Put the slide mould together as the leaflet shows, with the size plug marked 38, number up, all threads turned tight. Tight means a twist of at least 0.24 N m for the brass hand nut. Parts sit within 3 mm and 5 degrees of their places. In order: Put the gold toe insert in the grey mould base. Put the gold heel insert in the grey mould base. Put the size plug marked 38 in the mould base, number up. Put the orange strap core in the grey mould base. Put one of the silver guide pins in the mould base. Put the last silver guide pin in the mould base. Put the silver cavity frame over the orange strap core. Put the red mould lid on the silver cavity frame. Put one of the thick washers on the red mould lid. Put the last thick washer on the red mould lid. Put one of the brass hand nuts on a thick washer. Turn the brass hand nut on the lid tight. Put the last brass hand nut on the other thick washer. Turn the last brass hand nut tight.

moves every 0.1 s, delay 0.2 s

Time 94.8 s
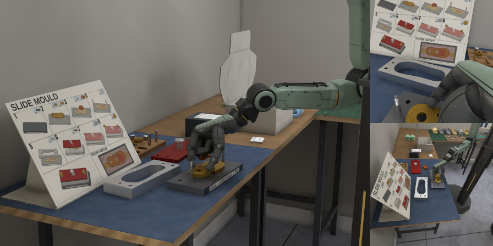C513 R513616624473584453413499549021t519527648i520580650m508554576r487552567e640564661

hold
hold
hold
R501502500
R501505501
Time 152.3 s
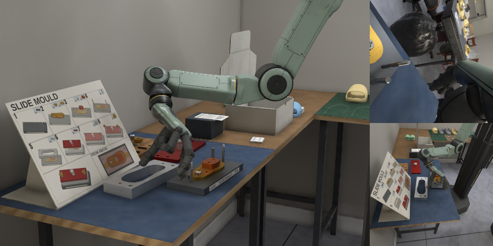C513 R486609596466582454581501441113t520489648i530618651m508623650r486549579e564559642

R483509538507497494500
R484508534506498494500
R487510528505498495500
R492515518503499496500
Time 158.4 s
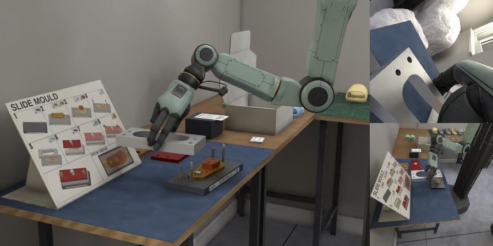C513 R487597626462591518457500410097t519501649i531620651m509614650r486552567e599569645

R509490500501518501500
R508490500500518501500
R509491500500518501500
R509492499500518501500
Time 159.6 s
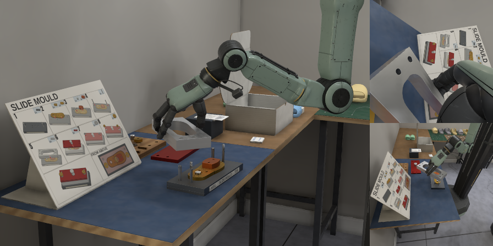C513 R500592628489591541404500473097t521501649i531620651m509613650r486552567e610569644

R512499500500518500500
R512499501500518500500
R512500501500518500500
R512501501501518500500
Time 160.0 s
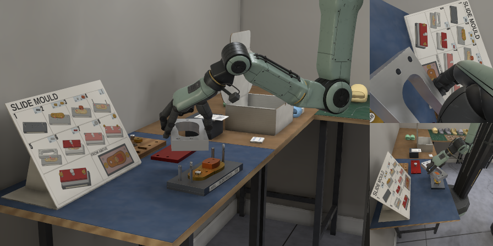C513 R505593629500591543400500501097t521501649i531620651m509613650r486552567e608569644

R513502502501518500500
R513503502500518500500
R515504502500518499500
R515505502500517499500
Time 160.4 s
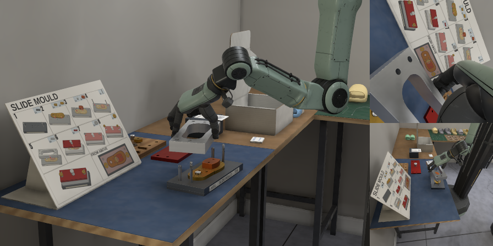C513 R511595630511591541404499529097t521501649i531620651m509613650r486552567e606569642

R512508502501513500500
R508509501501509500500
R504505500500504499500
hold
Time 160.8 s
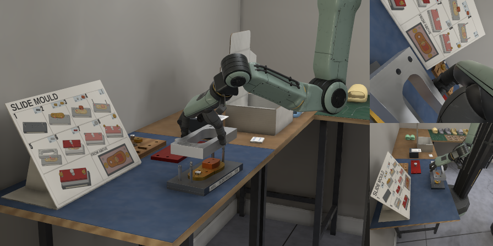C513 R517600631519590538412499548097t521500649i531620651m509613650r486552567e605569641

hold
hold
hold
R501499500
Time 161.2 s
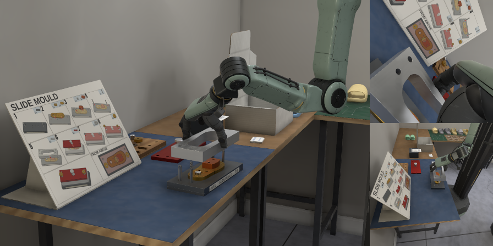C513 R517600631521590538412500548097t521500649i531620651m509613650r486552567e605569641

R500501501499500500500
R500502501
R500501501499500500500
hold
hold
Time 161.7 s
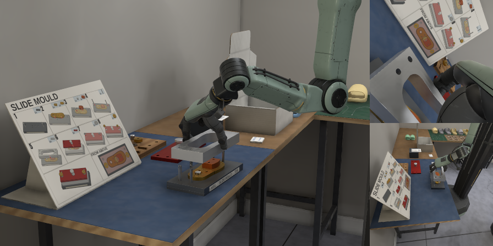C513 R517602631521591537413500548097t521500649i531620651m509613650r486552567e605569642

hold
hold
R500499499
R500502499
R501503499
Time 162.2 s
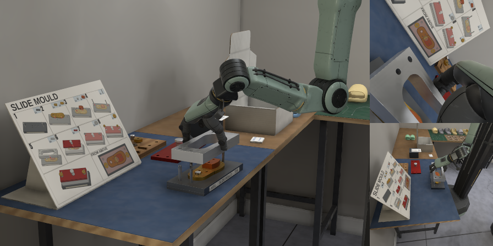C513 R517603631521591536412501548097t521500649i531620651m509613650r486552567e606569642

R501502499
hold
hold
R500497500
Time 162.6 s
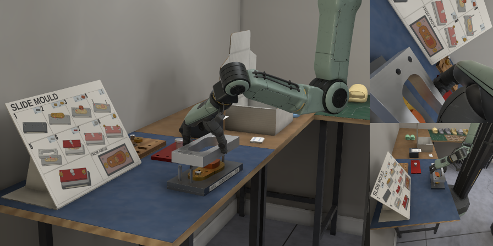C513 R517605631521591536412501548097t521500649i531620651m509613650r486552567e606569642

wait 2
R500501500
R500505500
R500504500
R500502500
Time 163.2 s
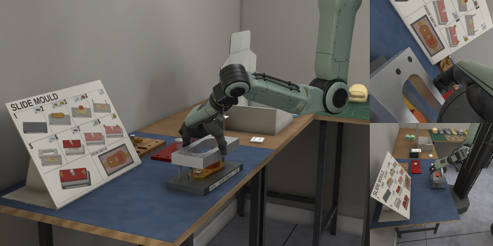C513 R517607631521591536412501548097t521500649i531620651m509613650r486552567e606569642

R500501501
R500500501
hold
R500498498
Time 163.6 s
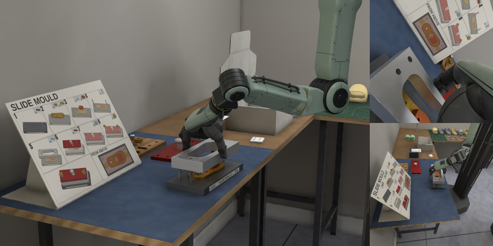C513 R517609631521591536412501548097t521500649i531619651m509613650r486552567e607569643

R501498497
R501498497
R500499499
R500499500
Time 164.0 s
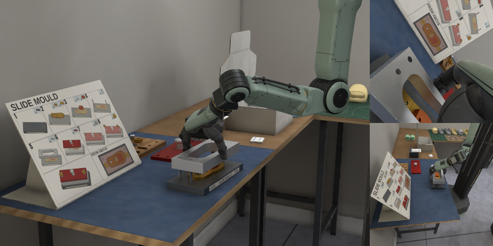C513 R517609631521591536413501548097t521500649i531620651m509613650r486552567e607569642

R500498501
Rt498536498i499487502
R500497500
hold
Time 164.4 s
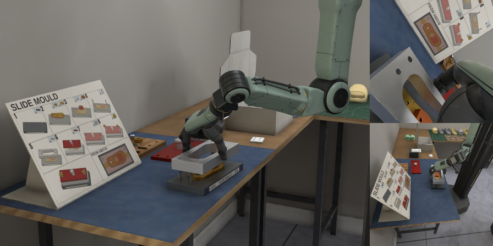C513 R517610631521591536412501548096t521500649i531619651m509613650r486552567e607569643

R500497499
R500501499i500491502
R500506499
R501508500
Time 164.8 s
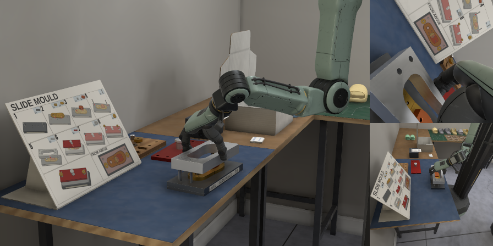C513 R517610631521591536413501548095t521501649i530616651m509613650r486552567e607569643

R501507500
R500506499
R500504499
R500503499
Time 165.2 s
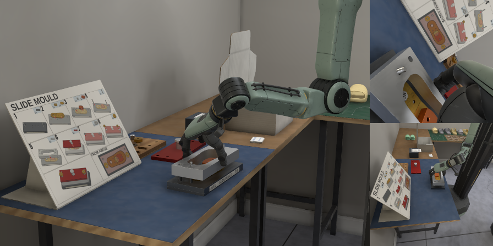C513 R517616631521591536413501548096t520501649i531618651m509614650r486552567e607569643

R500503500
R500504500
R501505500
R500502500
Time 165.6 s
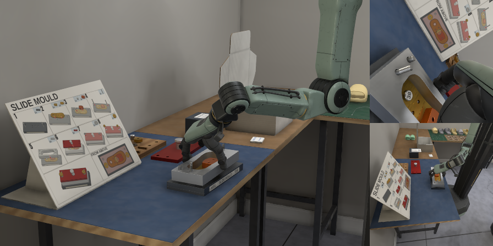C513 R517618631521591536413501548096t520501649i531618651m509614650r486552567e607569643

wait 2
R500502500t499518500i500495501m500490499
Rt500499500i500499500m500499500
Ri500501500m500501500
hold
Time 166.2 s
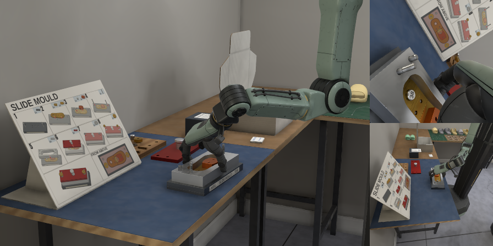C513 R517619631520591536413500549097t519500649i530618651m509614650r486552567e608569643

Rt500501500i500501500m500501500
Rt501500500m500501500
Rt501496500i500499500m500505500r500500501
Rt500491500i501501500m500506500r500498506
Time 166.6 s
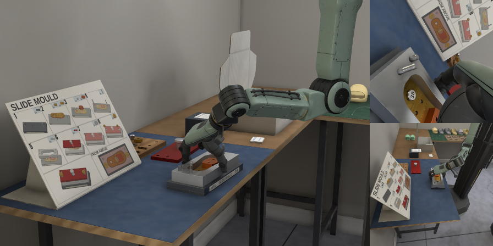C513 R517619631520591536413500548102t520498648i530622650m509616650r486552567e608569643

Ri501503499
Rt500497500i501504499r500499506
Rr500499506
Rr500499506
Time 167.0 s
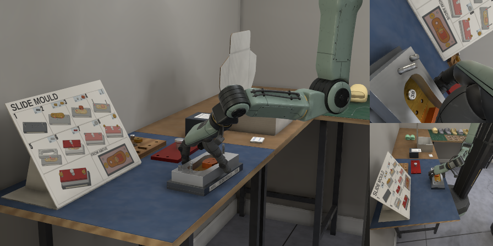C513 R517620631521591536412501548115t520489648i531625649m509622650r486550573e608569643

hold
hold
Rr500500501
hold
R500496500i500499500
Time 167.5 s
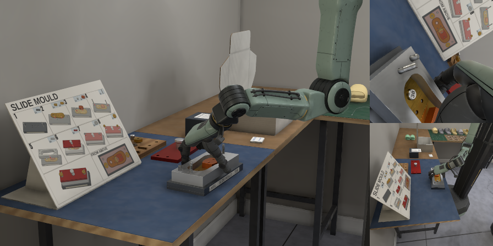C513 R517620631521591536412501548115t520490648i531626649m509622650r486549579e608569643

R500489500i500498501
R500484500
R500483500i500498501
R500487500
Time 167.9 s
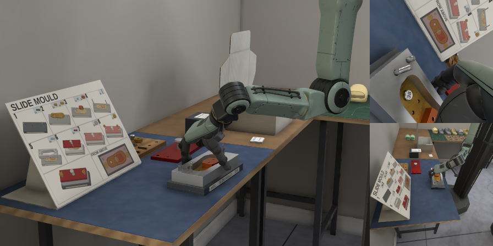C513 R517616631521591536412501548114t520490648i531624649m509622650r486549579e608569643

R500494500
R500499500500500500500
hold
hold
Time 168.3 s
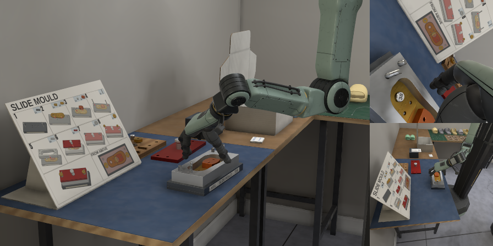C513 R517612631520591536412501548113t520490648i531622650m509622650r486549579e607569643

R496495515500501500500t500504500i500498499m500498499
R491490530500502500500t500508500i500495499m500494499
R488488540500502500500t499510500i500492499m500491500
R487488546500503500500t499510500i500493499m500490501
R486490549500503501500t500510500i500493499m500489500
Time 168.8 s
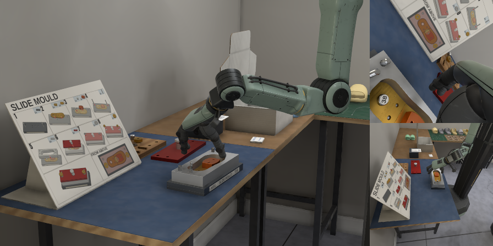C513 R514609642522591535414501550098t520498649i531615651m509616649r486549579e607569643

R486493550499504503500t500511500i500492500m500489500
R488496548498504508500t500511500i500490500m500489500
R490498545496503514500t500511500i500490500m500490500
R492499542495502517500t500510500i500489500m500489500
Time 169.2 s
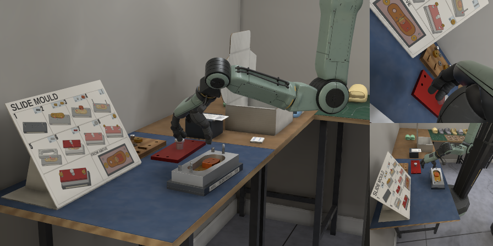C513 R507606663519593531417499555073t519511649i531605650m509602650r486549579e607569644

R493500540495502517500t500509500i500489500m500489500
R492503540494502514500t500507500i500490500m500495500
R490505541492501511500t500502500i500495500m500497500
R488508543490501506500t500498500i500499500
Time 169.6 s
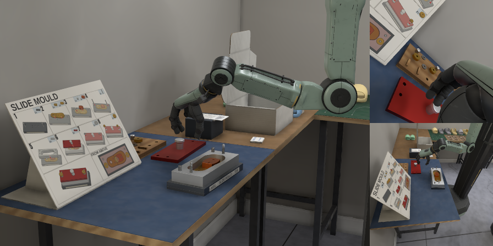C513 R503606681499598521420487559048t519523649i531591650m509589650r486549579e614569644

R487511545489502500500t500503499i500498499m500496499r500500499
R489514539490502498500t500502500i500499500m500499500r500499500
R493518525492501498500t500504500i500498500m500498500
R497517512496501498500t500500501i500500501m500501500r500500501
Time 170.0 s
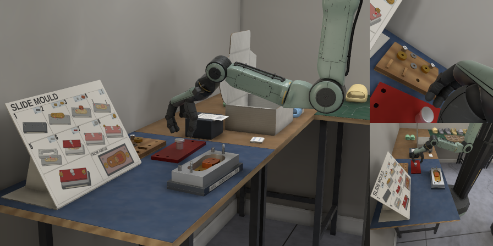C513 R497611698497600505422495562043t520525648i531588649m509587649r486549579e604569647

R499508504t500499500
Rt500499500
hold
hold
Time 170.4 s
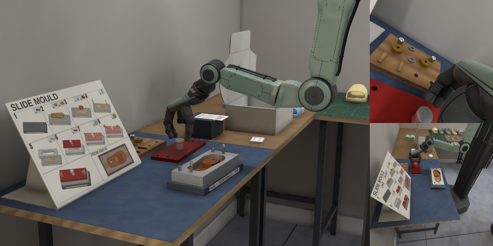C513 R497616701499600501422499563044t519525649i531588650m509587650r486548580e601569649

R499506500500500501500
R499512500
R499514500
R499512500500499500500
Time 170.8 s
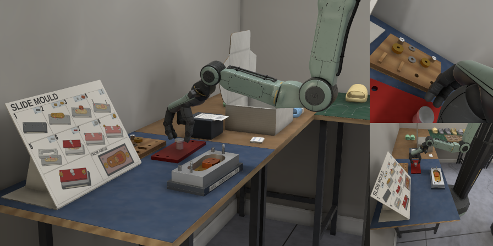C513 R496618701498600501422498563044t519525649i531588650m509588650r486548580e601569649

R500510500
R500509500
R500506500
hold
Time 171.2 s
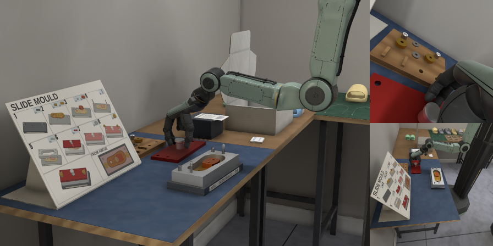C513 R496623701498600501422498562044t519525649i531588650m509588650r486548580e601569649

hold
R501501500t500504500i500495499m500497500
Rt500505500i500493499m500495500
R501502499t500505500i500494500
Rt500505500i500496500m500496500
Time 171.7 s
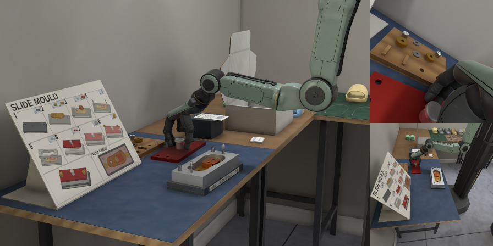C513 R496623701498600501422498562043t520525649i531587650m509587650r486548580e601569649

Rt500505500i500496500m500496500
Rt500505500i500495500m500496500
R500502501t500506499i500495500m500495500
Rt500507499i500495500m500495500
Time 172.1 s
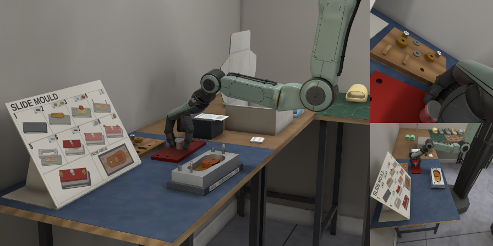C513 R496623701498600501422498562031t519529649i531579650m509580650r486548580e601569648

Rt500506500i500495500m500495500
Ri501500500m500495500
Rt500499500i500501500m500495500
Rt500507498i499495499m499498499r500500499
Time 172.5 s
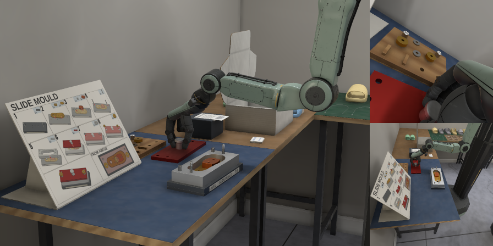C513 R496623701498600501422498562021t519534649i531574650m509575650r486548580e601569649

Rt502519494i498489497m499493496r500500497
Rt503530490i498485495m499488494r500500496
Rt503531489i498484495m499487494
R500501500i497484494m499487494r500500497
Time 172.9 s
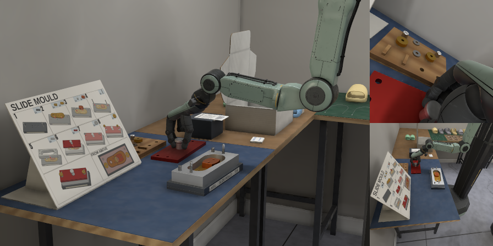C513 R496623701498600501422498562017t519537648i531572650m508572649r486549577e601569648

Rt503530489m499486494r500500497
Rr500500497
Rt504530489r500501497
R500499500r500501497
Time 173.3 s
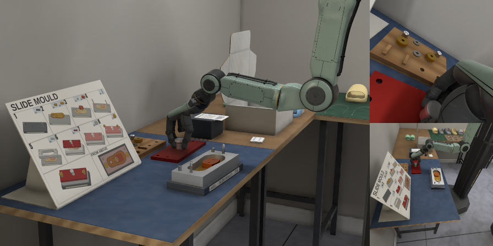C513 R496623701498600501422498562015t519537648i531572650m507572649r486549574e601569648

R500492495
R500483488500501500500i497484494r500501497
R499477472
R499475456500501501500
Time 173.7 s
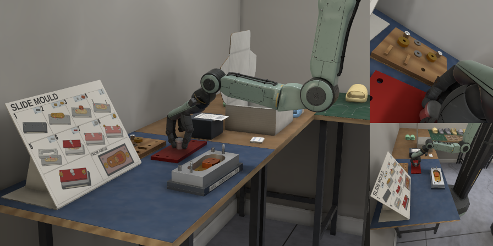C513 R496621699499600500422499563015t519538648i531572650m507572649r486550570e602569648

R501478448500502500500r500501498
R502480448500502500500
R505481449500502500500
R508481449499502500500
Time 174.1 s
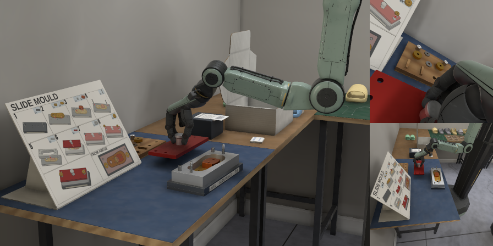C513 R497612678498600502424497565015t519538648i531572650m507572649r486551567e608569645

R511480450499502500500
R516481451499502499500
R521481453499502499500
R525481455
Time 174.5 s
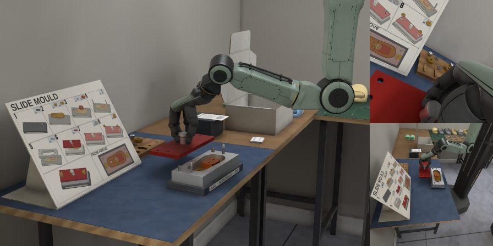C513 R502605656498600502426497567015t519538648i531572650m507572649r486551567e612569645

R528482457499501500500
R528484461499501499500
R521492471499501499500
R512499482
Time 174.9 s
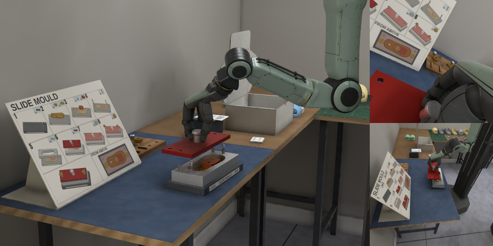C513 R514598637498600502428497569015t519538648i531572650m507572649r486551567e617569647

R505501492
R502499498
hold
hold
